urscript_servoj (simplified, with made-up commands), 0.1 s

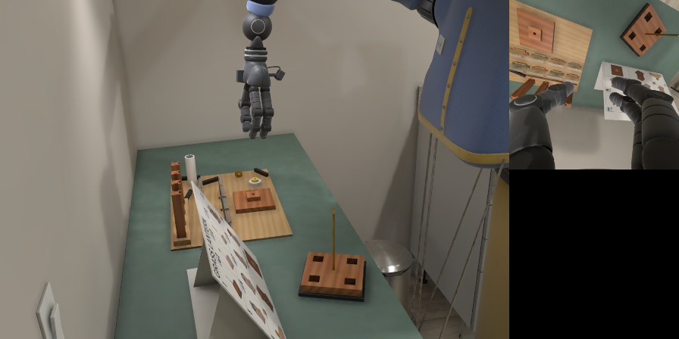R joints 122 33 -120 126 -56 8 73, 647 -76 350, 11 17 -98, -31 94 13, 65, tips 0 -48 177, 15 40 178, -15 40 178. Torso joints 876. Base. Camera 707 1293 850, -4 -91 -41, -100 7 -6
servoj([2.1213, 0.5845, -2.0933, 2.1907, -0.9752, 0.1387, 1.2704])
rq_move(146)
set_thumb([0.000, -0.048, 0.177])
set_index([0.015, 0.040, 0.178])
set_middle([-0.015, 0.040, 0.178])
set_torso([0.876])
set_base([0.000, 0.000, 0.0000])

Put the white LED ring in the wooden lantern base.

servoj([2.0959, 0.6847, -2.1443, 2.2266, -0.9401, 0.0573, 1.1315])
rq_move(164)
set_thumb([0.000, -0.043, 0.176])
set_index([0.015, 0.035, 0.177])
set_middle([-0.015, 0.035, 0.177])
set_torso([0.878])
set_base([0.000, 0.000, -0.0001])
